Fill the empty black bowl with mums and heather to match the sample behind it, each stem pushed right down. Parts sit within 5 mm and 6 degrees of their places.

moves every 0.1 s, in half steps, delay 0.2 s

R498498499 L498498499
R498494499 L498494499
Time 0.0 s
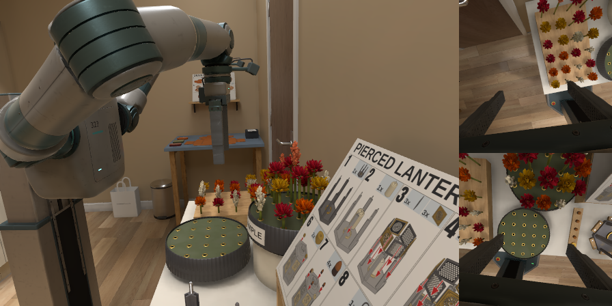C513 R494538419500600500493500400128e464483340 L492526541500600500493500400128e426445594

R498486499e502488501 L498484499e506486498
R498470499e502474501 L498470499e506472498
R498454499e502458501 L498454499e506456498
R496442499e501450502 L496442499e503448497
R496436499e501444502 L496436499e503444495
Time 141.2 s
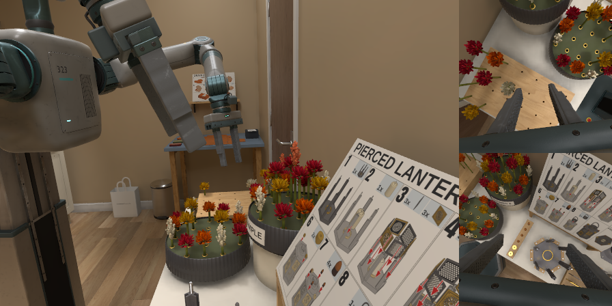C513 R483514349535593514537500407128e395473289 L501560483513598483421500438054e472456567

L581484606
L581486606e470508540
L578488604
L578492603
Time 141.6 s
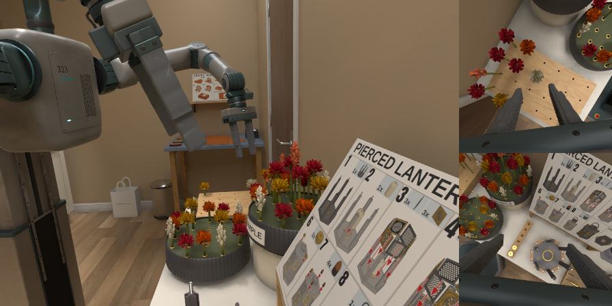C513 R483514349535593514537500407128e395473289 L515558501513598483421500438054e465460579

L568494591
L555498574
L535500550
L518498528
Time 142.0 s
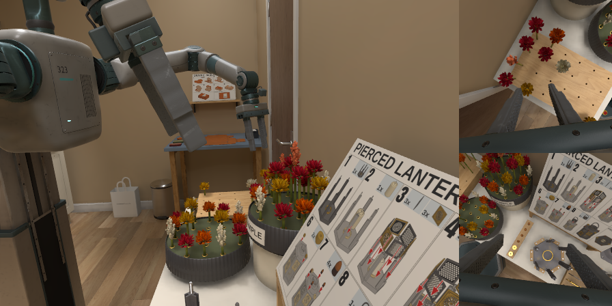C513 R484514349535593514537500407128e395473289 L527557517513598483421500438054e461462584

L507498510
hold
hold
hold
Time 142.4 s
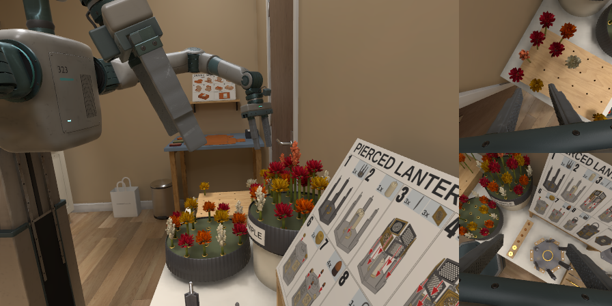C513 R484514349535593514537500407128e395473289 L531557522513598483422500438054e460463586

hold
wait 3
L498530499
L498562499e517524487
L496588499
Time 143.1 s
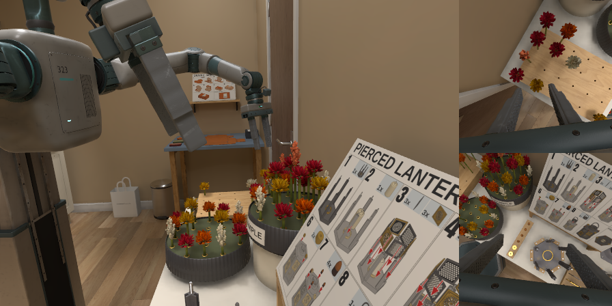C513 R483514349535593514537500407128e395473289 L531557522514598483422500438054e460463586

L498592501
L496594501
L496590501
L496574501
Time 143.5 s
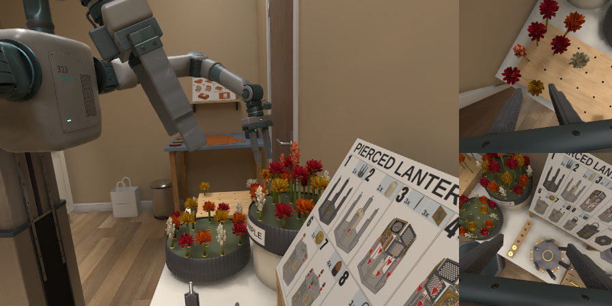C513 R484514349535593514537500407128e395473289 L531571522513598483422500438054e463469584

L498552501e515528485
L498528501
hold
hold
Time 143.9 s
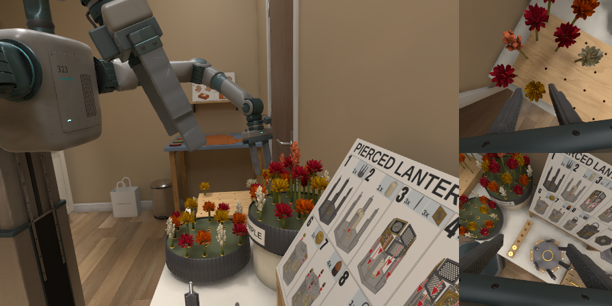C513 R484514349535593514537500407128e395473289 L531583522513598483422500438054e465476582

L498498501500500500480
hold
hold
hold
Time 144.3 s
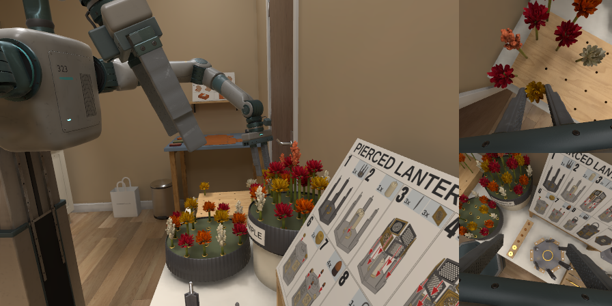C513 R483514349535593514537500407128e395473289 L531584522513598483422500438039e465476582

L498494501500500500493
L498472501
L498444501500500500504
L496410501e486452510
L494388495
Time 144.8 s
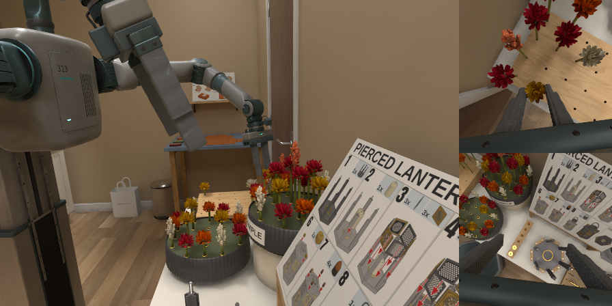C513 R484514349535593514537500407128e395473289 L531584522513598483422500438038e465476582

L485382475
L472390452
L460404428
L454416413e514448469
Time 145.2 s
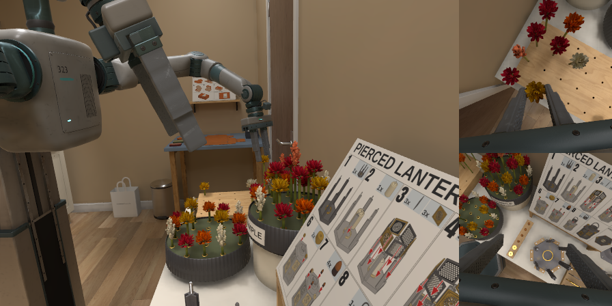C513 R483514349535593514537500407128e395473289 L531567521514598483422500438039e462467584

L450424406e518446461
L446430401e520446455
L443448396e526454447
L439470391
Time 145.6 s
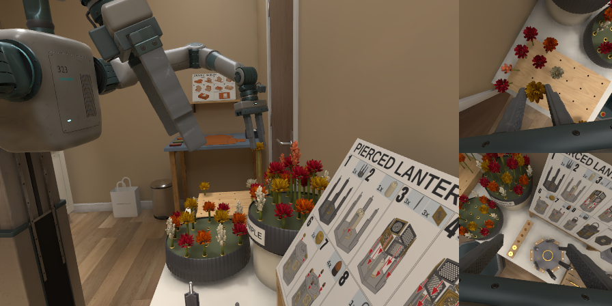C513 R484514349535593514537500407128e395473289 L524552507513598484422500438039e463458580

L438490387
L439502384
L439508384e546486414
L438512385e546486406
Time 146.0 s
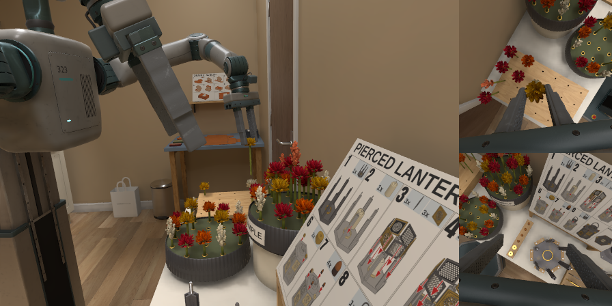C513 R483514349535593514537500407128e395473289 L516545491513598484422500438039e468451571

L438512385e544488400
L438512385e542494394
L438512385e539498391
L439518389500502500500e536504388
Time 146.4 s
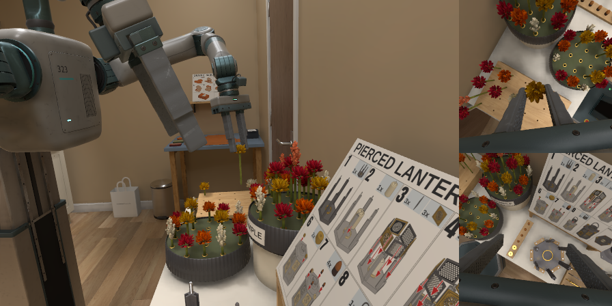C513 R484514349535593514537500407128e395473289 L505547469513598484422500438039e475448556

L447540403e535520396
L456560421e532538410
L470568446e527546434
L480562468e520544453
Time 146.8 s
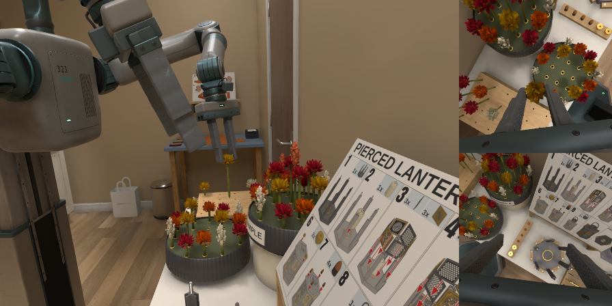C513 R483514349535593514537500407128e395473289 L495551450513598485421501438039e482448537

L488540487
hold
hold
hold
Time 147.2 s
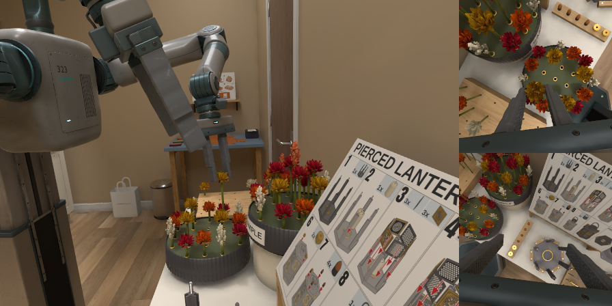C513 R484514349535593514537500407128e395473289 L491561442513598484421500438039e485454527

hold
hold
hold
L499498502
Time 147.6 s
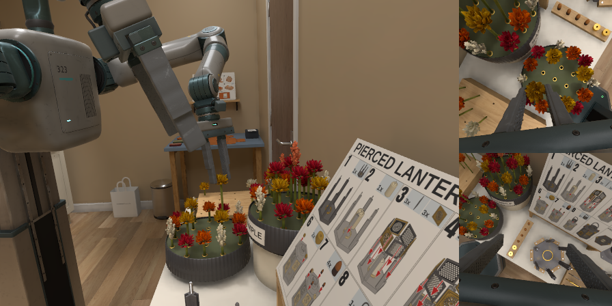C513 R483514349535593514537500407128e395473289 L491562442513598484421500438039e486455527

L499498504
hold
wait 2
L496518501
L496536499
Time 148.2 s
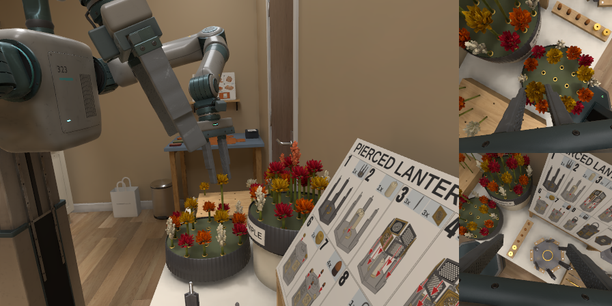C513 R483514349535593514537500407128e395473289 L491562442513598484421500438039e486455527

L496544499
L498542501
L497548503
L497558503e509542489
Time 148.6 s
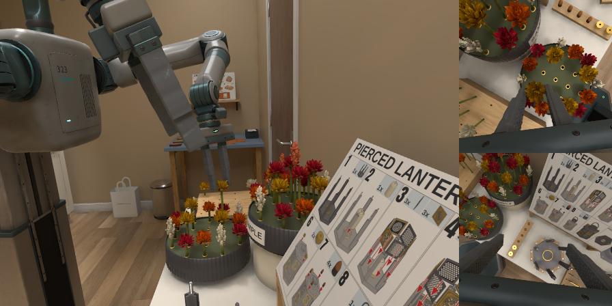C513 R483514349535593514537500407128e395473289 L491568442513598484421500438039e486458526

L497558503
L499548502
L499530502
hold
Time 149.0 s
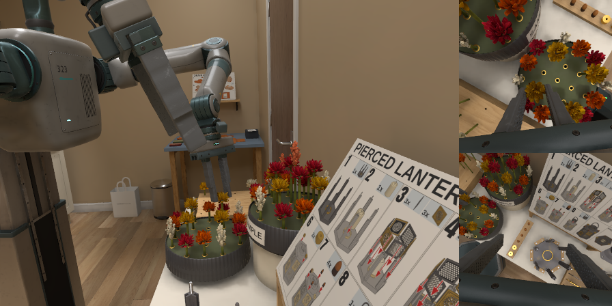C513 R483514349535593514537500407128e395473289 L491577442513598484421500439039e488465525

hold
hold
hold
hold
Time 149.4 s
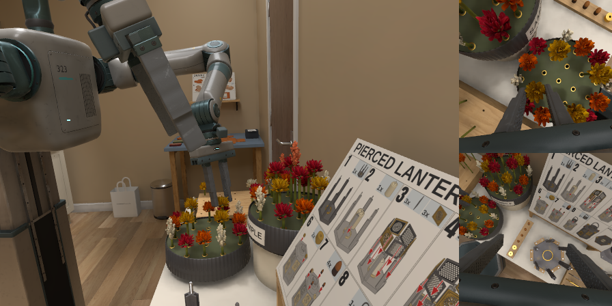C513 R483514349535593514537500407128e395473289 L491579442513598484421501438038e488468524

L497502503500500500511
hold
hold
hold
L499484502
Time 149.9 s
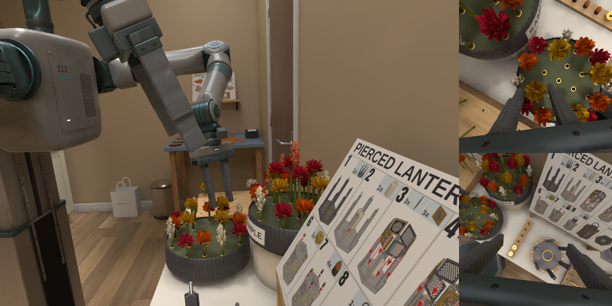C513 R484514349535593514537500407128e395473289 L491580442513598484421501438049e488468524

L502460506
L511432518500498500500
L525414535e483436542
L541418557498496501500e478440567
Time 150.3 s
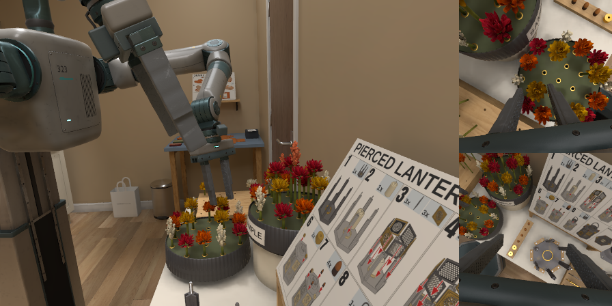C513 R484514349535593514537500407128e395473289 L491576442513598484421501438049e488467525

L558438577498494501500e475458580
L569458595500492500504e475478586
L577470601500492500500e474488589
L579476602500492500500
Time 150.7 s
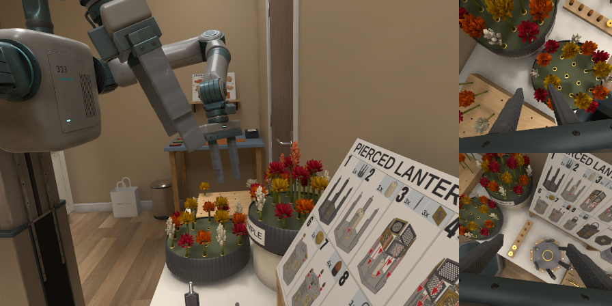C513 R483514349535593514537500407128e395473289 L498564452514598484423500436050e485457535

L578478603500492500500
L578476603500492500500
L578476604500492500500
L578478603500492500500e475504557
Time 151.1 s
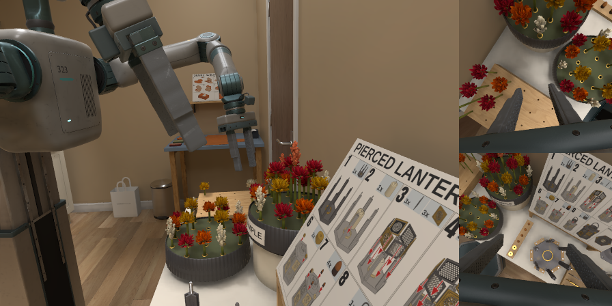C513 R484514349535593514537500407128e395473289 L510561466514598484425500433053e480455550

L574480599502492499500
L567484587501492498500
L554488570
L535494548
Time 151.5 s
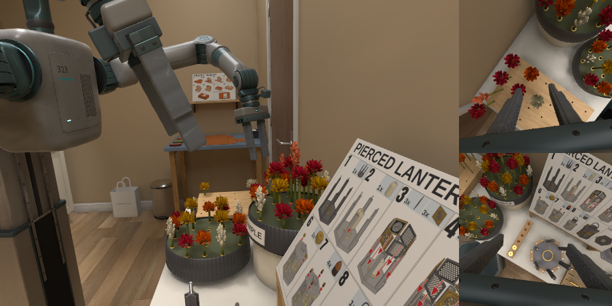C513 R483514349535593514537500407128e395473289 L524557483514598485429499430053e475456561

L518496528500498500500
hold
hold
hold
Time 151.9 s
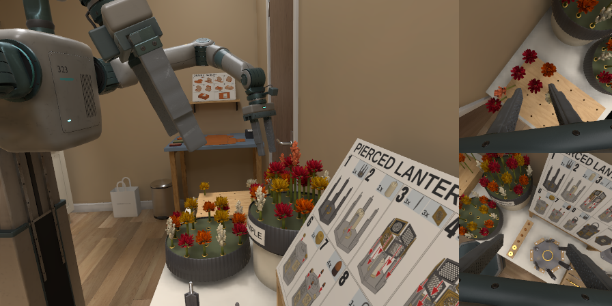C513 R483514349535593514537500407128e395473289 L531556493515598485430500428053e473458566

hold
hold
L497534503
L497570503e515536487
L497600503
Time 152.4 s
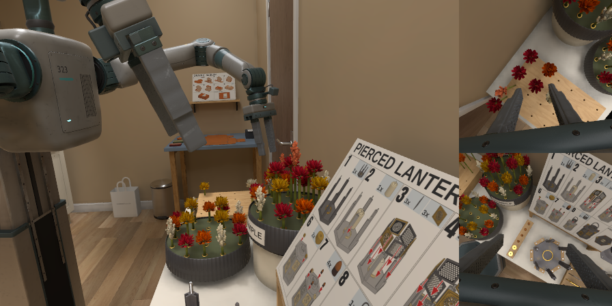C513 R483514349535593514537500407128e395473289 L532556493515598485430500428053e473458566

L498604501
L498584501
L499558502
L499528502
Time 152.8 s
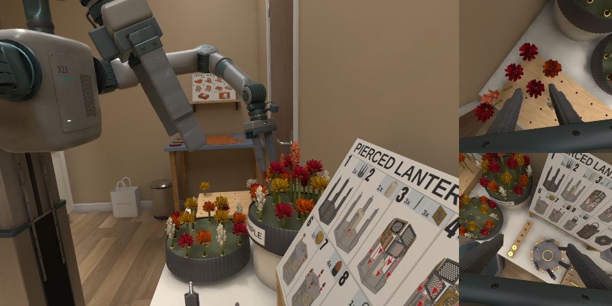C513 R484514349535593514537500407128e395473289 L532572493515598485430500428053e476465564

L496512501
hold
L496500501500500500480
hold
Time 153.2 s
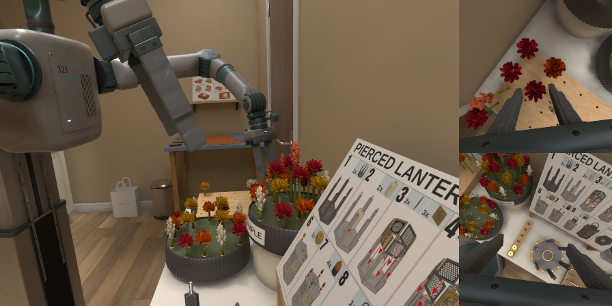C513 R483514349535593514537500407128e395473289 L532577493515598485430500428053e477470563

L499498502
hold
L499494502
L499472502499500498494e499484498
L499444502e493464504
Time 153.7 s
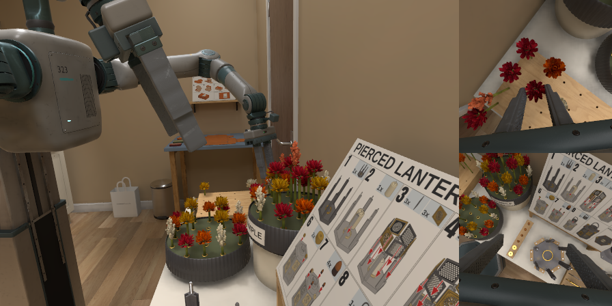C513 R484514349535593514537500407128e395473289 L532577493515598485430500428038e477470563

L498408501
L493388496
L478386475
L459400452501500502500e496436478
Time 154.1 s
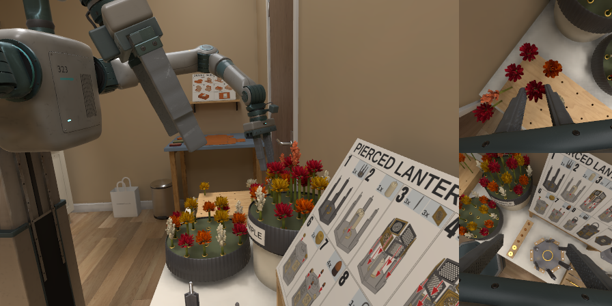C513 R484514349535593514537500407128e395473289 L532567493516598485431500428038e476465564

L443420427e505442461
L435438411e510446449
L428450402
L425454399
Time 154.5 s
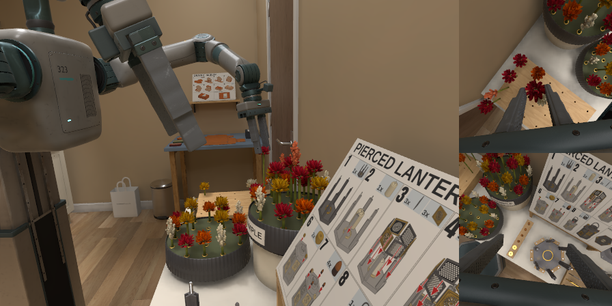C513 R483514349535593514537500407128e395473289 L525551484516598485431500428038e474454563

L423454399
L423454399e514458425
L423456399e512456419
L423456399500502500500e510456414
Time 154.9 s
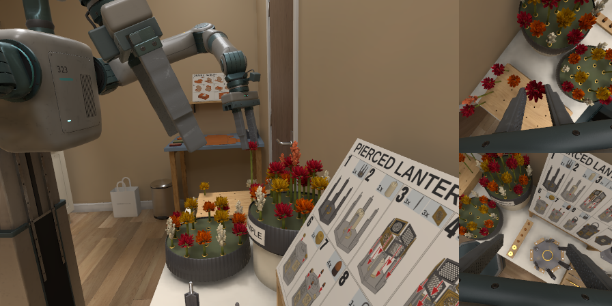C513 R484514349535593514537500407128e395473289 L515544469516598486431500428038e476446553

L425456399e507460410
L423460399e505462409
L425476399e507474402
L424500401e510486397
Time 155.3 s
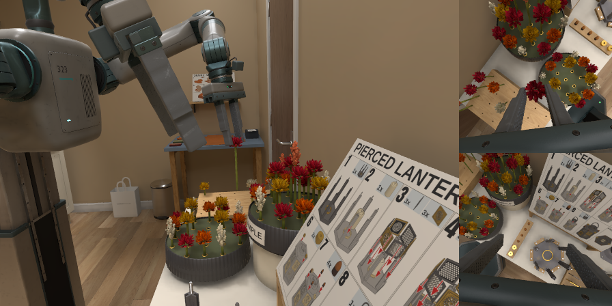C513 R483514349535593514537500407128e395473289 L501536449516598486430501428038e478438539

L430536408e515508394
L436564416e519528394
L443582427e521544398
L450584433e518550405
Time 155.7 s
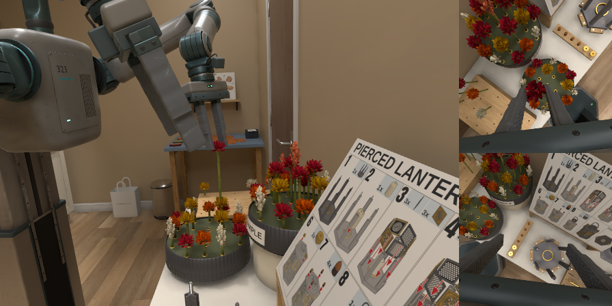C513 R483514349535593514537500407128e395473289 L489537433516598486430501428038e479434521

L457572446e515546421
L467556459e509538439
L479532477
L489516491
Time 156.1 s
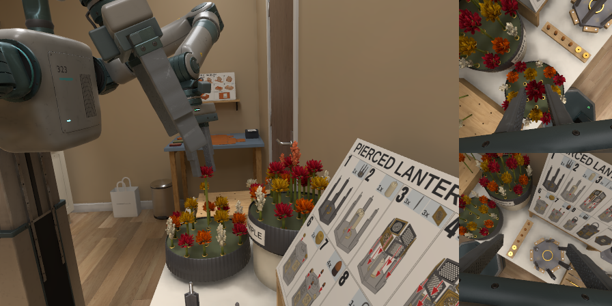C513 R484514349535593514537500407128e396473289 L481551421515598486430501428038e482441505

hold
hold
hold
hold
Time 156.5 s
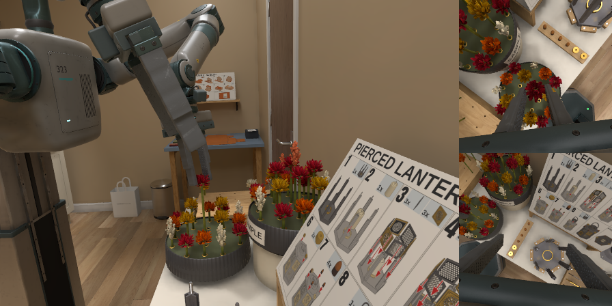C513 R483514349535593514537500407128e396473289 L479554419515598486430500428038e482444500

L497520503
L497540503
L499548502
L501544502
L499550502
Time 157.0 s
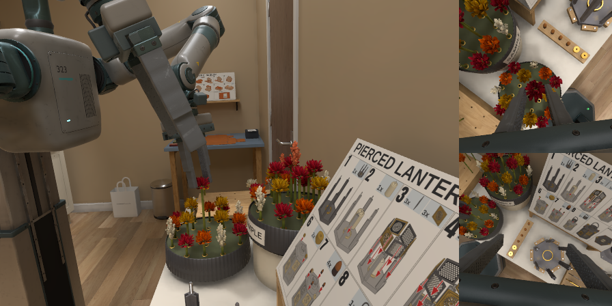C513 R483514349535593514537500407128e395473289 L479557419515598486430500428038e483446500

L497558503e510542483
L497556503e508540483
L499546502
L498528501
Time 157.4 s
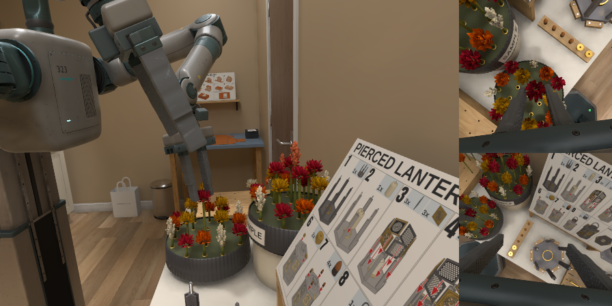C513 R484514349535593514537500407128e396473289 L479566419515598486430500428038e485453498

L498514501
hold
L497502503
hold
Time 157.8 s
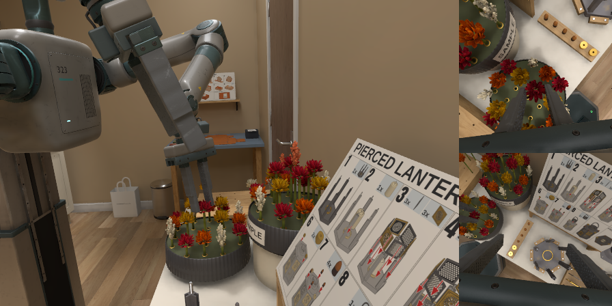C513 R484514349535593514537500407128e396473289 L479572419515598486430501428038e485457496

hold
L499502502500500500511
hold
hold
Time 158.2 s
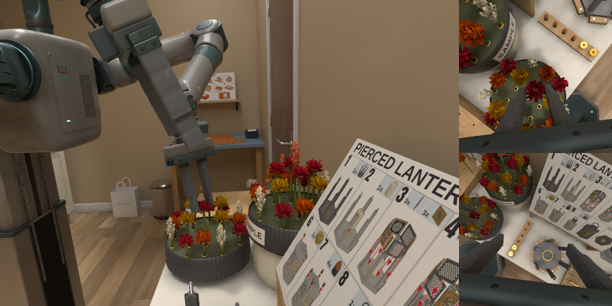C513 R483514349535593514537500407128e396473289 L479572419516598486430501428038e485457496

hold
L499482502
L501458504
L513434515
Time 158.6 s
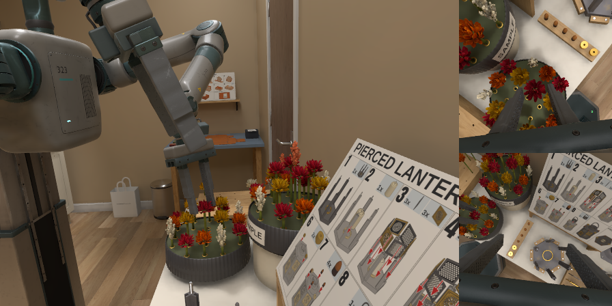C513 R484514349535593514537500407128e396473289 L479573419516598486430501428049e485457496

L530418533e492444552
L553428553e495452576
L575454572e500476587
L588482583501500502504e504500594
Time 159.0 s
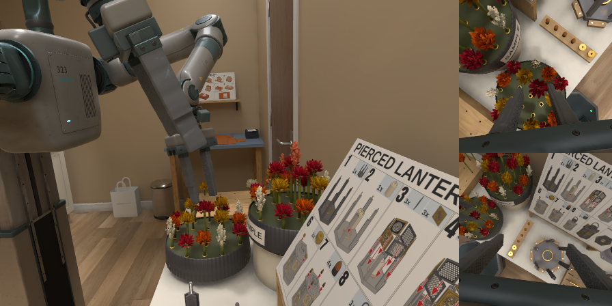C513 R483514349535593514537500407128e396473289 L481564421516598486430501428049e484451500

L596496589e504512594
L599502590e503518589
L596502589e500520587
L596502589e499524582
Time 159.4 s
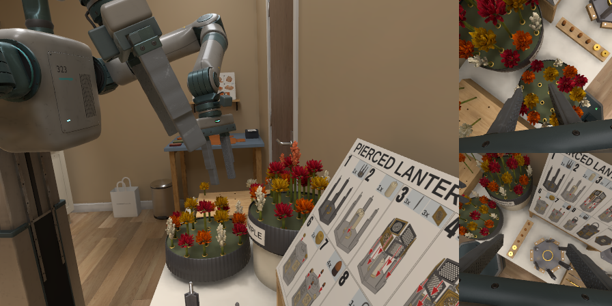C513 R483514349535593514537500407128e396473289 L496559433515598486430500429053e484448516

L597502591e497528576
L599502590e497528568
L599504590e496530559
L599504590e495532556
